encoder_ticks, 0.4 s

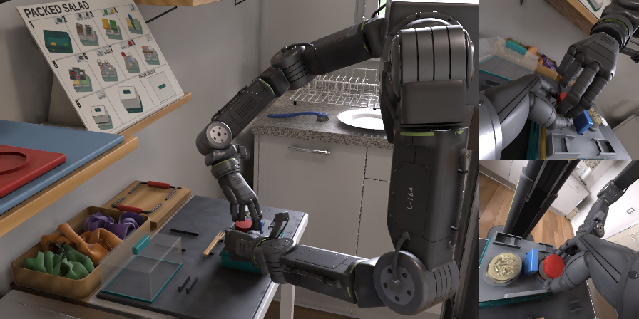R joints 66 28 -102 83 111 -65 -99, 392 -61 116, 0 1 -100, -80 60 0, 50, tips 12 8 105, 19 70 105, 5 71 105, -9 33 55, -18 33 50. L joints -7 14 -38 89 106 -8 -22, 392 -55 93, 11 -94 -31, -99 -11 0, 21, tips 13 -14 105, 13 -59 105, 5 -38 53, -9 -36 47, -18 -35 43. Torso joints 936. Base. Camera 159 960 684, 22 -90 -37, -97 -23 1
2797,2363,886,2991,3309,1313,923,50,12,8,105,19,70,105,5,71,105,-9,33,55,-18,33,50,1968,2208,1621,3055,3249,1962,1802,21,13,-14,105,13,-59,105,5,-38,53,-9,-36,47,-18,-35,43,936,0,0,2048

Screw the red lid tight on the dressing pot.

2811,2315,870,2946,3314,1236,823,51,13,8,105,20,71,105,5,70,105,-9,33,55,-18,33,50,1970,2211,1617,3056,3249,1964,1807,7,14,-36,100,16,-38,98,5,-38,52,-9,-36,47,-18,-35,43,936,0,0,2048
